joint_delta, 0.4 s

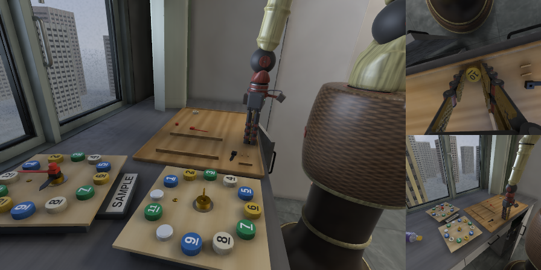R joints -15 14 50 108 -2 8 18, 390 96 30, 0 -1 -100, 0 100 -1, 31. Torso joints 263. Base. Camera 300 835 334, 34 -86 -39, -92 -38 5

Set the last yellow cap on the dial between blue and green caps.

R467452466528517554532497
